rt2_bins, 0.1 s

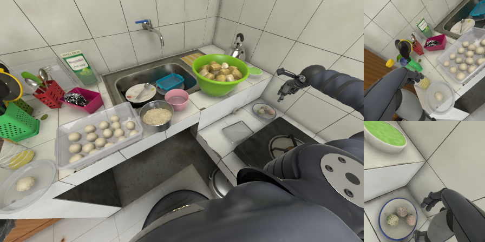R 381 -768 174, -1 -1 -100, 55 -84 0, 49, tips 15 15 124, 24 79 126, 6 79 125, -9 40 66, -21 39 60. L 321 351 423, 0 0 -100, -100 0 0, 96, tips 15 12 123, 21 -106 124, 4 -106 125, -13 -107 122, -28 -104 102. Head -24 52. Camera 119 -31 636, 56 -25 -79, -41 -91 0

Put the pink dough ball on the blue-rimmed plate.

1 128 128 128 128 128 128 125 128 128 128 128 128 128 128 128 128 128 128 128 128 128 128 128 128 128 128 128 128 0 128 128 128 128 128 128 128 128 128 128 128 128 128 128 128 128 128
